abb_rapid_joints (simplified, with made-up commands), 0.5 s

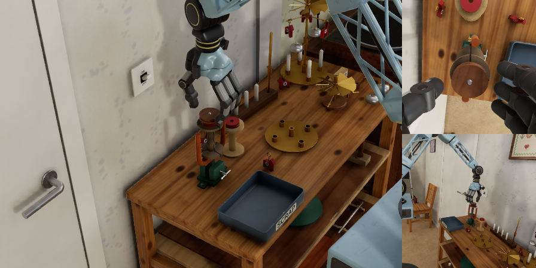R joints -20 28 -26 105 16 49 155, 700 1 243, 3 0 -100, -98 -21 -3, 68, tips 0 -47 176, 30 45 178, 0 45 178, -30 45 178. Torso joints 518. Camera -301 1046 1223, 57 -57 -59, -73 -68 -4
MoveAbsJ [-20.2,27.8,-25.8,105.2,15.6,48.9,154.8], v10, fine, tool0;
g_MoveTo 68.5;
Set_thumb [0.0,-46.7,175.7];
Set_index [30.3,45.1,178.3];
Set_middle [0.0,45.1,178.3];
Set_ring [-30.3,45.1,178.3];
Set_torso [517.8];

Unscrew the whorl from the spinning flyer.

MoveAbsJ [-19.5,29.9,-25.3,104.8,16.4,48.5,154.1], v50, fine, tool0;
g_MoveTo 69.2;
Set_thumb [0.0,-47.4,175.6];
